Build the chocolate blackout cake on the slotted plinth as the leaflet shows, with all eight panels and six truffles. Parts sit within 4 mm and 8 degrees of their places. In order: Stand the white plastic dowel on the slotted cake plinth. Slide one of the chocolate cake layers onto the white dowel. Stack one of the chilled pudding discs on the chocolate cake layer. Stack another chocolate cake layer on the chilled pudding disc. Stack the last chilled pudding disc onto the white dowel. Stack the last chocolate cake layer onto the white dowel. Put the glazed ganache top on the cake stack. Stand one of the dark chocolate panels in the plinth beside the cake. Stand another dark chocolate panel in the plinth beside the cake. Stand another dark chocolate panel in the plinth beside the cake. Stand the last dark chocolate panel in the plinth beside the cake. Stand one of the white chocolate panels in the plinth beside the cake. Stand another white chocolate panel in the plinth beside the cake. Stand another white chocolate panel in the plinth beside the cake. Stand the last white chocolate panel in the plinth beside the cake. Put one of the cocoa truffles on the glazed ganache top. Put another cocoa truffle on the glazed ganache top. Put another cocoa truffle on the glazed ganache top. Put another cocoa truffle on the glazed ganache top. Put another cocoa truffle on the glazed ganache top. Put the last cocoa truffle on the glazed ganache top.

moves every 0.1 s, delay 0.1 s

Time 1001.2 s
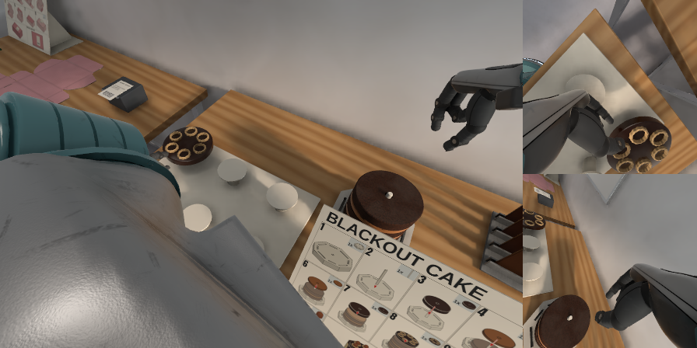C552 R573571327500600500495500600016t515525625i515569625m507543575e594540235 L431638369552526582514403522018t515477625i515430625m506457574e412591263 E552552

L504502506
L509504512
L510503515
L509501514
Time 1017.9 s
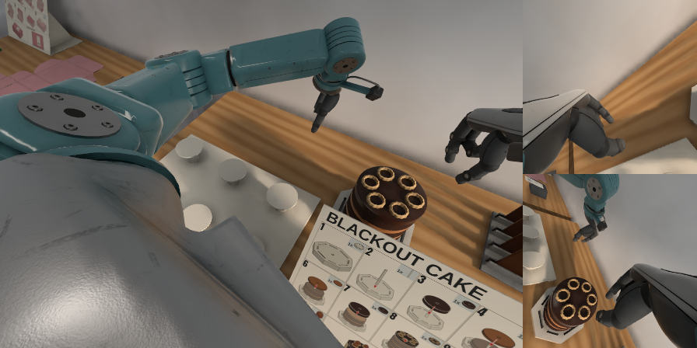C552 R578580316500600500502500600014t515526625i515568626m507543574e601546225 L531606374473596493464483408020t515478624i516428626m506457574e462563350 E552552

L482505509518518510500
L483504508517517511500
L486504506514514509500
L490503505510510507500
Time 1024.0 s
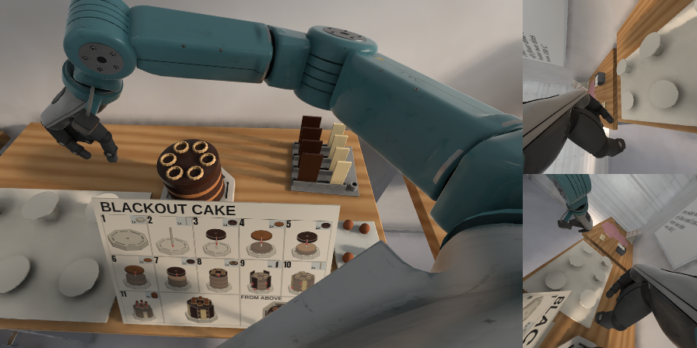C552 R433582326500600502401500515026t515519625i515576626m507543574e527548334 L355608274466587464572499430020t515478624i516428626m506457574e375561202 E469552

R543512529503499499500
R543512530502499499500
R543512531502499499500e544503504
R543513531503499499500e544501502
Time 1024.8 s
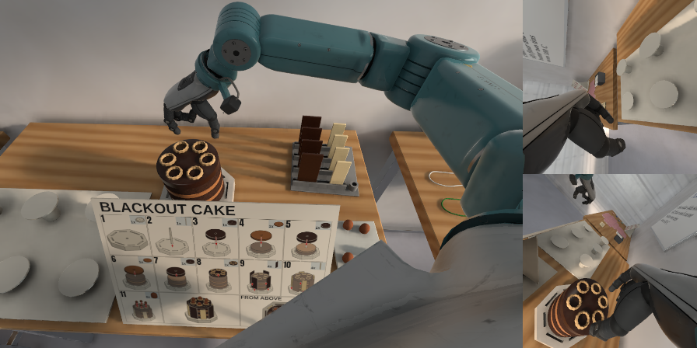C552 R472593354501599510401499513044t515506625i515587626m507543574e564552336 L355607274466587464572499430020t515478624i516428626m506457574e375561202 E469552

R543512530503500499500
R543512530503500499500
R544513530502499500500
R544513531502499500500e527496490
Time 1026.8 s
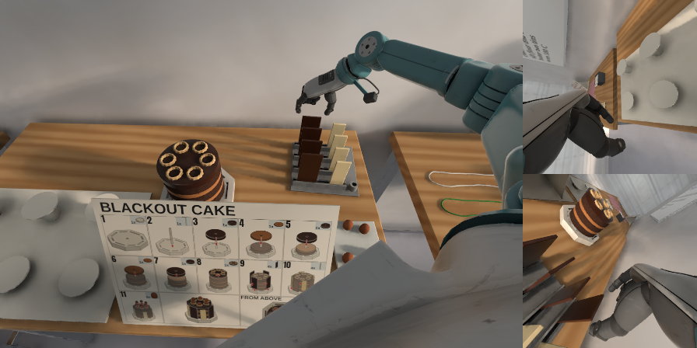C552 R536618400502597524401499510044t515506625i515587626m507543574e588556326 L355608274466587464572499430020t515478624i516428626m506457574e375561202 E469552

R500501500
R499507500500500499500
R499512501
R499515501
R500513500500501500500
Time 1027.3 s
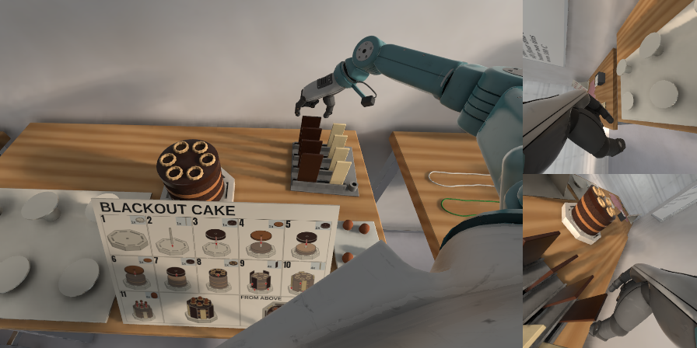C552 R536622400503597524401500510044t515506625i515587626m507543574e586558326 L355608274466587464572499430020t515478624i516428626m506457574e375561202 E469552

R500508500
hold
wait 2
Rt500503500i500498500
hold
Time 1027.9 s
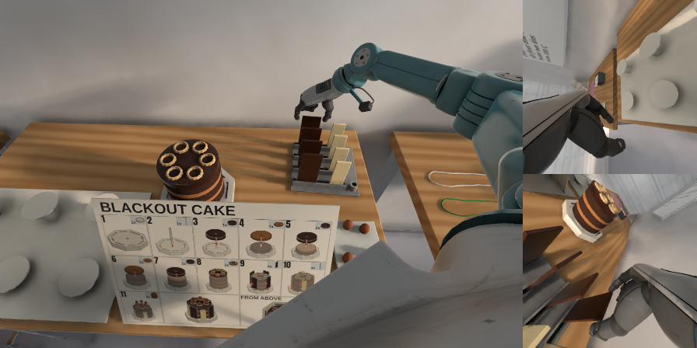C552 R536624400503597524401500511041t515509625i515586626m507543574e586559326 L355608274466587464572499430020t515478624i516428626m506457574e375561202 E469552

Ri500498500
Rt500503500i500498500
Ri500497500
hold
Rt500503500i500497500
Ri500497500
Ri500496500
Rt500498500
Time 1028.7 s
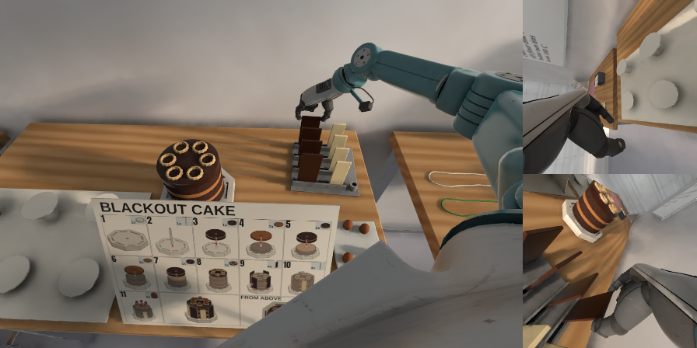C552 R536624400503597524401500511035t515512625i515581626m507543574e586559326 L355608274466587464572499430020t515478624i516428626m506457574e375561202 E469552

Rt501502499
Rt501509499i501492499m500500497
Rt501516498i501487498
Rt501516498i502486497m500500497
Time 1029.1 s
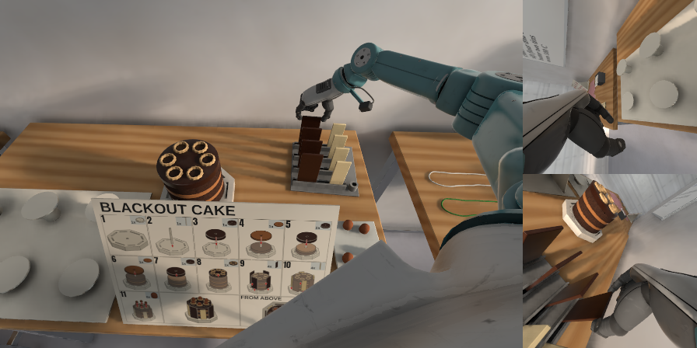C552 R536624400503597524401500511034t515512624i515579626m507544573e586559326 L355608274466587464572499430020t515478624i516428626m506457574e375561202 E469552

R500494500t501518498i502484497m500500497
R500483500m500500497
R500476500i501484498m500500497
R498476499500499500500m500500497
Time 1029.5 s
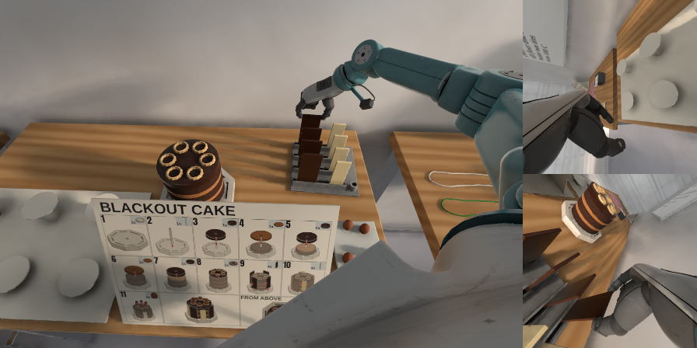C552 R536619400503597524401500511032t515514624i516578625m507544569e588556326 L355608274466587464572499430020t515478624i516428626m506457574e375561202 E469552

R491481499500496500500
R484488498500490500500m500500497
R474493497500483500500
R464495496500477500500m500500497
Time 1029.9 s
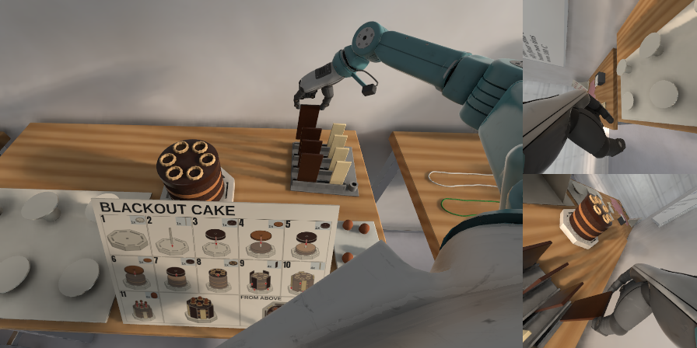C552 R530612399500597524400500497032t515514624i515579625m507544565e584555328 L355608274466587464572499430020t515478624i516428626m506457574e375561202 E469552

R457495494500473500500
R455494491499472500500
R457494486499472500500t500517498m500501499
R460494481500472500500
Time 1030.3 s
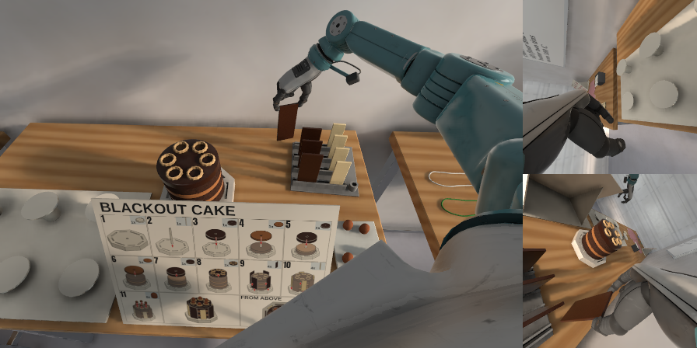C552 R513610396491597522407500463032t515514624i515579625m507544564e565556335 L355608274466587464572499430020t515478624i516428626m506457574e375561202 E469552

R463494477500472500500e466493506
R464493473500472500500
R467493469500472500500
R470494466500472500500
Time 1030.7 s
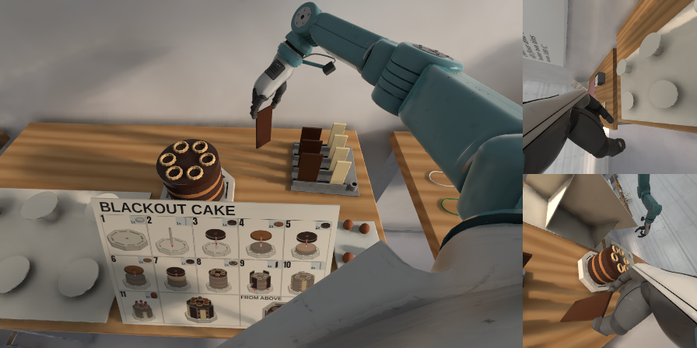C552 R497607385482597517430500428033t515514624i515579625m507545563e552554337 L355607274466587464572499430020t515478624i516428626m506457574e375561202 E469552

R475494464500472500500
R479493461499472500500
R483494459499473500500
R487495458499473500500
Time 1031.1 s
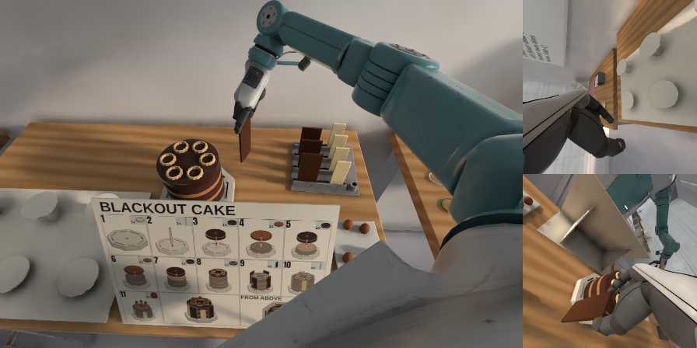C552 R487605369477597508465500406033t515514624i515579625m507545563e547555336 L355607274466587464572499430020t515478624i516428626m506457574e375561202 E469552

R490496462500476500500e496500500
R491498471500481500500e494498500
R490502482499488500500
R487508490499494500500
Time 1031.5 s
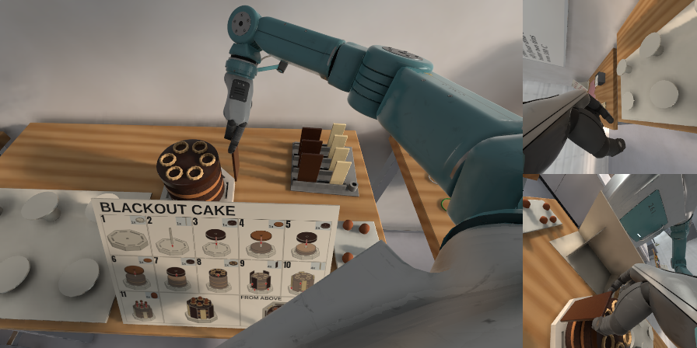C552 R482604355476597501496500400033t515514624i515579625m507545563e544555336 L355608274466587464572499430020t515478624i516428626m506457574e375561202 E469552

R487515496
R491520499
R495522500
R497522500
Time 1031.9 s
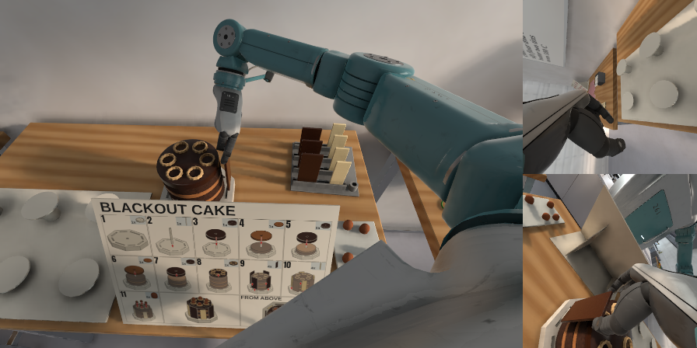C552 R477612353476597499499499400033t515514624i515579625m507545563e539558335 L355608274466587464572499430020t515478624i516428626m506457574e375561202 E469552

R499517500
hold
hold
hold
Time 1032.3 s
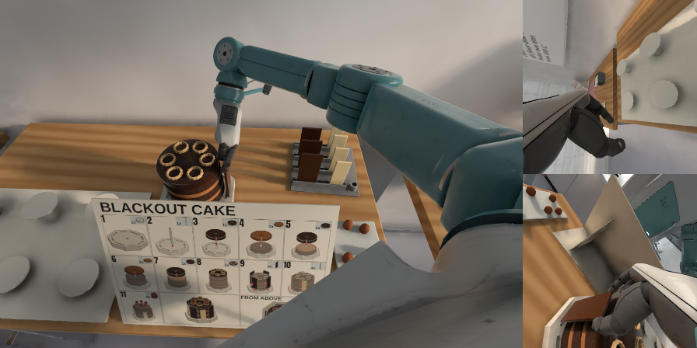C552 R477616353476597499499499400033t515514624i515579625m507545563e538560334 L355608274466587464572499430020t515478624i516428626m506457574e375561202 E469552

R499500501
R497501501
R495501501
R495501501500501500500
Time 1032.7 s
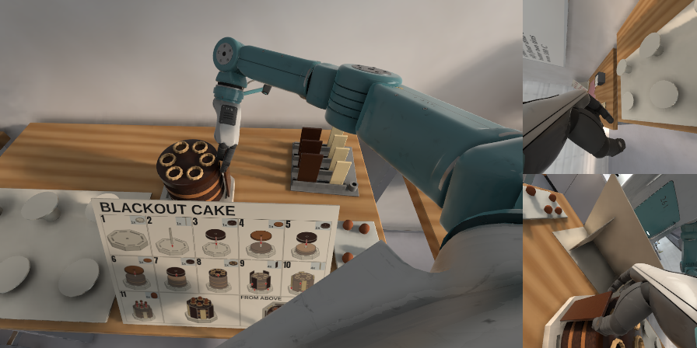C552 R476616353476597500499499400033t515514624i515579625m507545563e536560334 L355608274466587464572499430020t515478624i516428626m506457574e375561202 E469552

R496502501
R497503501
R498504501
R499505500
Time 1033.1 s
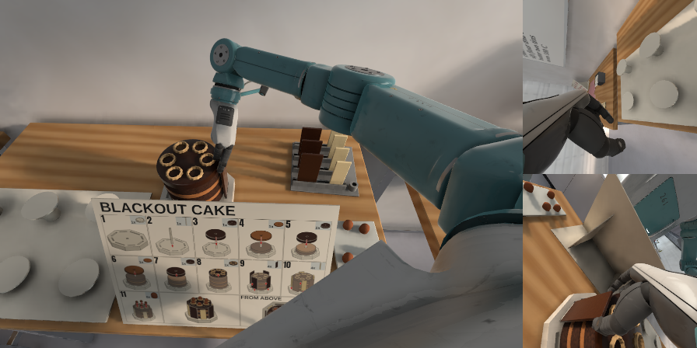C552 R475617354476597500498499400033t515514624i515579625m507545563e534560333 L355608274466587464572499430020t515478624i516428626m506457574e375561202 E469552

R500505499
R499505499501500499500
R499504500
R498504499501500499500
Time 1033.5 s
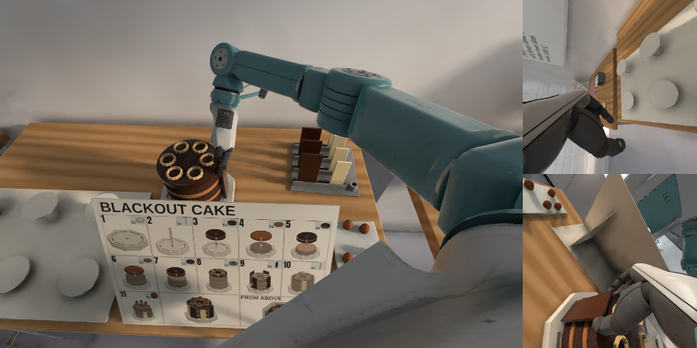C552 R474620354477597500498500400033t515514624i515579625m507545563e533561333 L355608274466587464572499430020t515478624i516428626m506457574e375561202 E469552

R499505499501500498500
R499505499t502517497
R499503499500500498500
R499501500500500499500
